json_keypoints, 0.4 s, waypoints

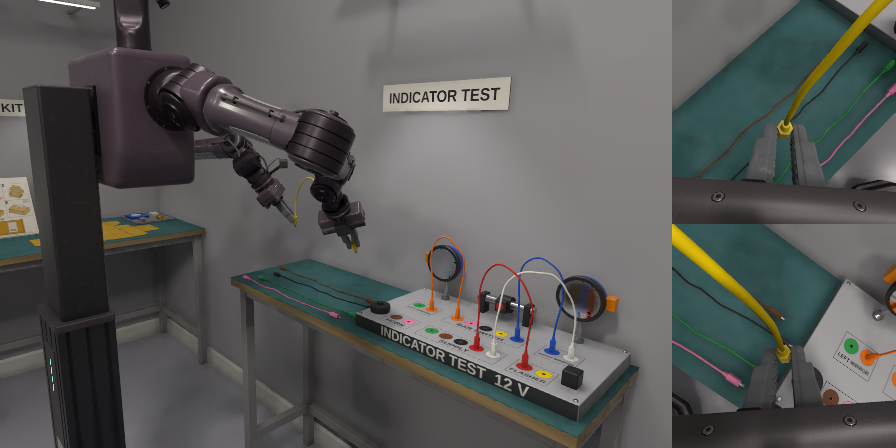R 502 -237 1012, 59 16 -79, 58 -77 28, 12. L 505 28 1041, 53 -34 -78, -72 -67 -19, 12. Base. Camera -359 -1082 1316, 67 71 -21, 73 -68 1
{"right": {"points": [430.7, -256.1, 1107.1, 492.5, -225.1, 1007.7, 510.7, -249.5, 1016.5]}, "left": {"points": [442.3, 68.6, 1134.4, 494.1, 17.2, 1037.9, 516.8, 38.3, 1044.0]}, "base": [0.0, 0.0, 0.000]}

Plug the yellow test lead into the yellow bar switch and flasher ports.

{"right": {"points": [436.1, -262.3, 1163.4, 498.9, -221.6, 1069.1, 507.5, -239.6, 1069.2]}, "left": {"points": [451.7, 32.3, 1162.9, 510.2, -13.8, 1068.2, 520.5, 3.3, 1068.3]}, "base": [0.2, 0.0, -0.001]}
